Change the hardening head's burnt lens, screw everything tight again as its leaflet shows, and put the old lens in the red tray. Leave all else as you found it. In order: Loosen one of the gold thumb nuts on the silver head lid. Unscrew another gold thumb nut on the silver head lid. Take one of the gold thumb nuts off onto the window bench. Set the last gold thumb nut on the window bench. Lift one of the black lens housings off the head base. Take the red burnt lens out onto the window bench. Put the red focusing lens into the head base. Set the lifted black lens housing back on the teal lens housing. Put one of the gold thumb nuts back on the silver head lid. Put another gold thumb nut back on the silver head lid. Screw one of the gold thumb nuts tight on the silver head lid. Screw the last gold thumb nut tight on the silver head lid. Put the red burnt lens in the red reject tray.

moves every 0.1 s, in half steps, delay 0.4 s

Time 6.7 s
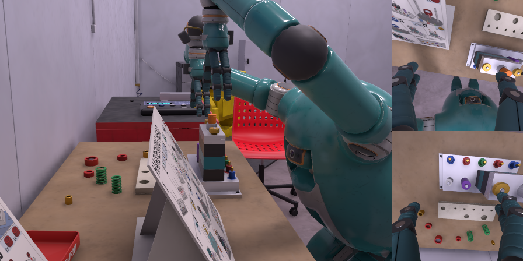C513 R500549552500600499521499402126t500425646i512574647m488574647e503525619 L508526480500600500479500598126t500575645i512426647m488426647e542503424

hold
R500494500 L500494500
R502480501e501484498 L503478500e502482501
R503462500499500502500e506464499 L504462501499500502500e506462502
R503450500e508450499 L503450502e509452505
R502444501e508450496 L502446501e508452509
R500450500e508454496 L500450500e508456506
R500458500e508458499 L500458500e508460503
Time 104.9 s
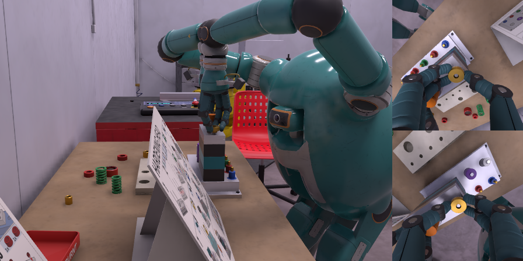C513 R508553533500600501548500588019t500482645i512517646m488517646e477507600 L510554505500600500436500423017t500518645i512482646m488483646e555484446

R502502501502608501500t500508498i500496499m500495498 L500502500502608501500i500507498e491522495
R502500501502606501500m500494498 L500502500502608501500t500491497i500506498m500507498
R502502501500608500500t500506498i500497499m500496499e509474507 L500502500500608500500t500493498i500505499m500505499
R502502501500600500500t500502499i500499500m500499500 L500502500500598500500t500498499i500502499m500502499
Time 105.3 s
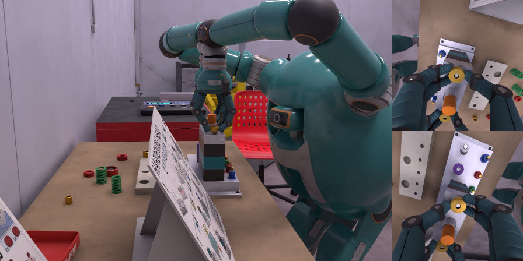C513 R508553533500600500594500534020t500481645i512517646m488517647e478503602 L510554506500600500401500485018t500518645i512482646m488483646e553488445

R502502501500578500500t500499500i500501500m500501500 L501502498500578500500t500501500i500499500m500499500
R500502500500514500500t500498500i500503500m500502500 L501502498500514500500t500502500i500498500m500498500e500500500
R500502500500446500500t500498500i500504500m500503500 L498502499500446500500t500502500i500497500m500497500
R500500500500410500500t500498500 L498500499499410502500m500498500
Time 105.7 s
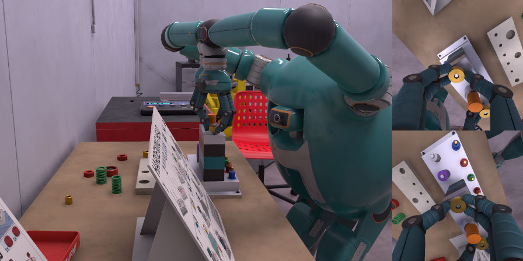C513 R508553533500600500590500456020t500481645i512517646m488517647e480498603 L510554506501600500421501561019t500518645i512482646m488482646e551493444

R498500499500398500500i500501500e494520495 L500500500500398500500i500499500e507478508
R498500499500394500500 L500500500500394500500
R500500500500392497500m500502500e494520495 L500500500500392500500t500501500
R498500499498392499500i500501500m500501500 L500500500500392500500i500499500m500499500
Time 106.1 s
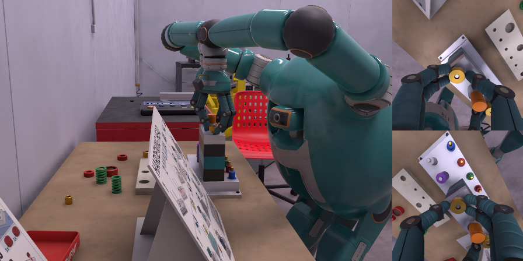C513 R508553533500600500592500461025t500478646i512520646m488520647e480497603 L510554506500600500417500556024t500521645i512480646m488480646e551494444

R500500497500394500500t500504500i500497501m500496500 L500500500498394499500t500497500i500503500m500503500e508472512
R501500498500400500500t500504499i500499500m500497499 L501500498498400499500t500497499i500501500m500501500
R500500500500422500500t500510496i500493498m500492497 L501498498500420500500t500491497i500506499m500506499
R502500501500486500500t500516494i500489496m500488496e501498498 L500500500502486501500t500498499i500501500m500501500
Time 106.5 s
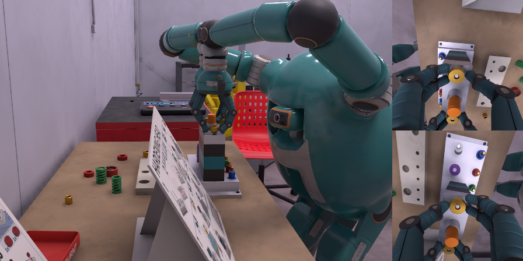C513 R508553533501600500592499540027t500477646i512521646m488521647e479502602 L510554506500600500402500479025t500522645i512479646m488479646e553489445

R502500501500554500500t500517493i500488496m500487496 L500500500500554500500t500491497i500506498m500506498
R502500501500590500500t500518492i500488496m500486495 L502500501500592500500t500484494i500512496m500511496
R502500501500604500500t500519492i500488496m500486495e507476508 L500500503500604500500t500481492i500515495m500514495e491522493
R502500501502608501500t500518492i500489496 L502500501500608500500i500514495
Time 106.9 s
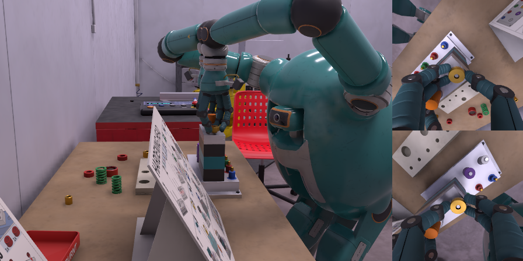C513 R508553533500600500551500586020t500481645i512518646m488518646e477507600 L510554505500600500434500425020t500519645i512481646m488482646e554484447

R502498501502606501500t500517493 L502500501500608500500t500481492i500514495m500514495
R502498501500606500500i500490497m500488496e508476506 L500500500500606500500t500482493m500513496e492518497
R502500501500606500500t500512495i500493497m500491497 L501500498502606501500t500487495i500510497m500509497
R502500501502600501500t500504499i500497499m500497499 L501498498502600501500t500496499i500503499m500503499
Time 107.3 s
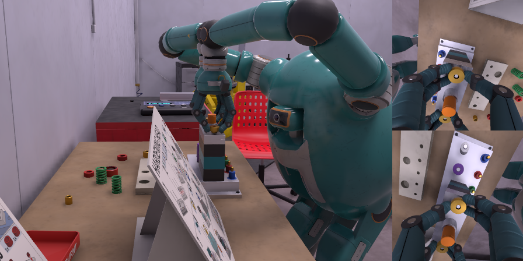C513 R508553533500600500594500534018t500482644i512516645m488517646e478503602 L510554506500600500401500485018t500518644i512482646m488483645e553488445

R500500500502580501500t500499500i500501500m500501500 L501500498500580500500t500501500i500499500m500499500
R500500500500516500500t500498500i500502500m500502500e503492502 L501500498500514500500t500502500i500498500m500498500
R500500500498446499500 L498500499500446500500
R500500500500408500500 L498500499498410499500
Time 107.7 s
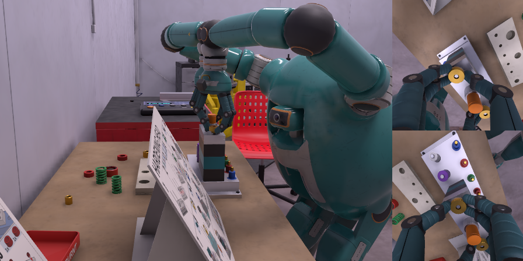C513 R508553533500600500590500457019t500481644i512516645m488517646e480498603 L510554506500600500421500561018t500518645i512482646m488483646e551493444

R498500499500396500500 L498502499498396499500t500499499e511472506
R500500497500394500500e492518497 L500500500500392500500
R501500498498392499500 L500498500500392500500
R500500500500392500500 L500500500500392500500
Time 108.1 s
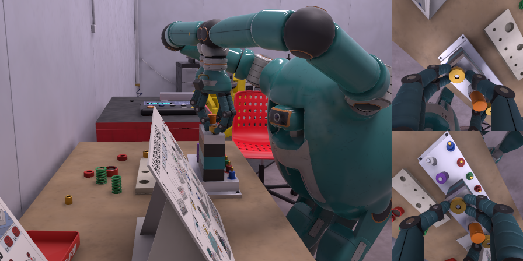C513 R508553533500600500592500461023t500479645i512518646m488520646e480497603 L510554506500600500418500557023t500521645i512481646m488481646e551494443

R500502500500394500500t500498501i500499501m500498501e494520495 L500502500498394499500t500498501i500502501m500502501
R501500498500400500500t500504499i500498500m500498500 L501500498500400500500t500495499i500504499m500504499
R501500498500414500500t500512496i500492498m500492497 L503498500500414500500t500487496i500510497m500510497
R500498500500450500500t500521492i500486495m500486495 L500498500500450500500t500481491i500515494m500514494
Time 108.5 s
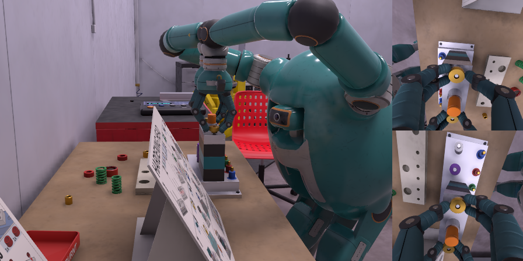C513 R508553533500600500592500540024t500478645i512519646m488519646e479502602 L510554506500600500402500479023t500520644i512480646m488480646e553488445

R500500500500482500500t500520492i500485495m500485495 L500500500500484500500t500483492i500512495m500512495
Rm500485495 Lt500483493i500514496m500513496
Rt500518493m500486495 L502498501500500500500
Rt500517493i500487495m500487495 Lt500483493
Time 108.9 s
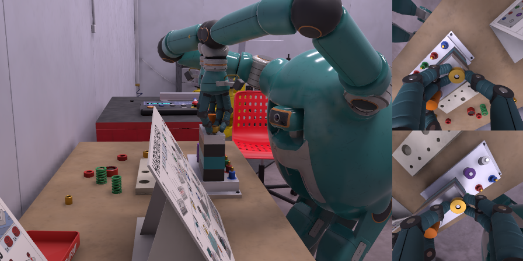C513 R508553533500600500546500589020t500481644i512517646m488517646e477507600 L510554505500600500438500422019t500519645i512483646m488483646e554485446

R502500501500508500500t500515494i500489496m500489496 L499498502500506500500t500484493i500513495
R502498501500538500500t500514495 L499498502500538500500t500485494i500511496m500511496
R500500503500572500500t500513495i500490497m500490497e504480508 L500500500500572500500t500487495i500510496m500509497e497510495
R499500502500594500500 L500500500500592500500t500488495i500509496m500508497
R500500500500604500500t500513495i500491497m500491497 L502498501500602500500t500489496i500509497m500508498
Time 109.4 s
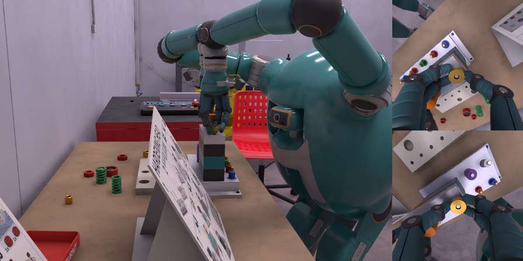C513 R508553533500600500543500590018t500481645i512516646m488517646e477507600 L510554505500600500440500420018t500518644i512483646m488483646e555484447

R500500500500606500500t500512496e505478507 L500498500502606501500t500493498i500505498m500504499
R502500501500606500500t500511496i500492497m500492497 L500500500502608501500t500491497i500506498m500505498
R502500501502608501500 L500500500500608500500t500490497i500507498m500506498
R500500500502608501500t500508497i500494498m500494498e509474505 L500500500500608500500t500494498i500504499m500504499e492518497
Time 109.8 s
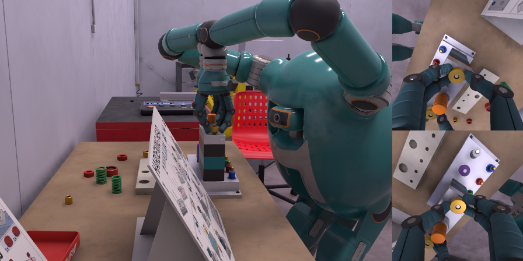C513 R508553533500600500579500561019t500481645i512516646m488517646e478504601 L510554506500600500410500456018t500518645i512483646m488483646e553487446

R500500500500600500500t500503499i500498499m500498499 L500500500502600501500t500498500i500501500m500501500
R502500501500578500500t500499500i500501500m500501500 L501498498500578503500t500501500i500499500m500499500
R500500500500514500500t500498500i500502500m500502500 L500500500500514500500t500502500i500498500m500498500
R500500500500446500500t500498500i500503500m500502500e497508498 L500500500498446499500t500502500i500497500m500497500
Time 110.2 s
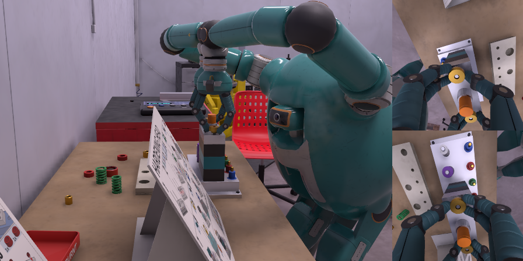C513 R508553533500600500599500484019t500481645i512516646m488517646e479500602 L510554506501600500406501535019t500519645i512483646m488483646e551493444

R500500500500410500500i500502500 L500500500498410499500i500498500m500498500
R498500499500396500500m500501500 L500500500500396500500
R498502499500392500500e494522495 L498502499500392500500m500499500e511474506
R498500499498392499500i500502500m500501500 L500500500500392500500i500499500m500499500
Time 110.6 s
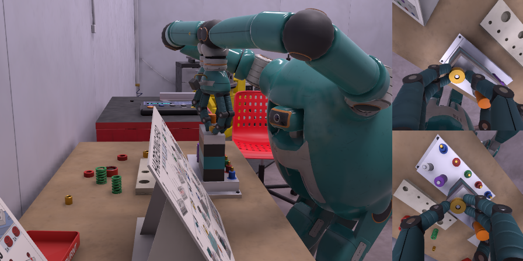C513 R508553533500600500580500440022t500479645i512518646m488518646e480497603 L510554506500600500433500574022t500521646i512481646m488481646e551495443

R500498500498394499500m500502500 L500498500500394500500t500501500
R500500500500394500500t500503500i500498500m500497500e495518493 L501500498500394500500t500497500i500503500m500504500
R501500498500400500500i500498500m500498500 L501500498500400500500t500494498i500504499m500504499
R501500498500420500500t500509497i500493498m500493498 L501500498498420499500t500497500i500503500m500503500
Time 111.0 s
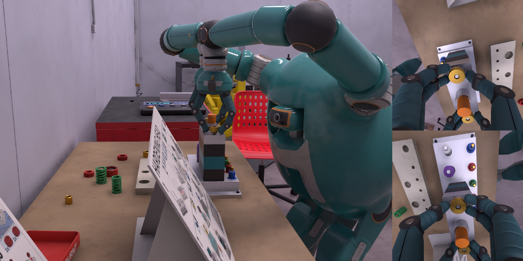C513 R508553533500600500599500511025t500478645i512520646m488520646e479501602 L510554506500600500400500509025t500522646i512479646m488479647e552490445

R500500500500486500500t500515494i500489496m500489496 L500500500500486500500t500495498i500503499m500503499
R502500501500554500500t500519492i500486495m500486495 L499500502500554500500t500489496i500508497m500509497
R502500501500590500500e507476508 L500500500500590500500t500483493i500512495m500512495e494516495
R502500501500604500500t500519492i500487496m500486495 L502500501500604500500t500485494i500511496m500511496
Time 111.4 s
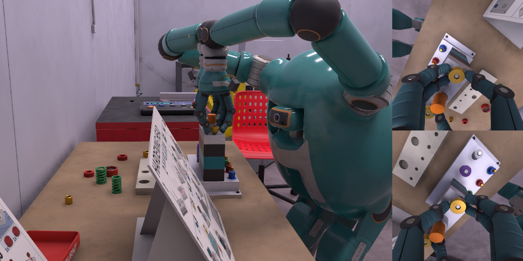C513 R508553533500600500562500578023t500479645i512519646m488519646e478506601 L510554505500600500424500435022t500520645i512481646m488481646e554486446

R502498501502608501500 L502498501500608500500i500511496
R502500501502608501500e508474506 L502498501500608500500i500511497
R502500501500608500500t500518493i500488496 L502498501502608501500
R502500501500606500500t500513495i500491497m500490497 L500498500502606501500t500489496i500508498m500508498e494518495
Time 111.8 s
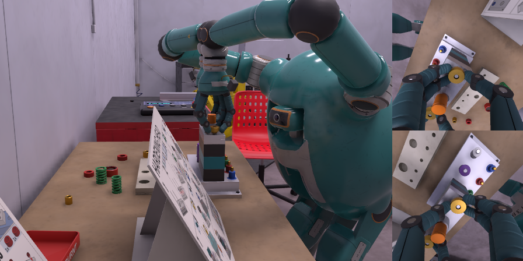C513 R508553533500600500579500561018t500481644i512516645m488517645e478504601 L510554505500600500411500455018t500518645i512482646m488483646e553487446

R500500500500598500500t500505498i500497499m500497499 L500498500500600500500t500496499i500503499m500503499
R500500500502580501500t500499500i500501500m500501500 L501498498500580500500t500501500i500499500m500499500
R500500500500514500500t500498500i500502500m500502500 L501500498500514500500t500502500i500498500m500498500
R500500500500446500500e498508496 L498500499500446500500
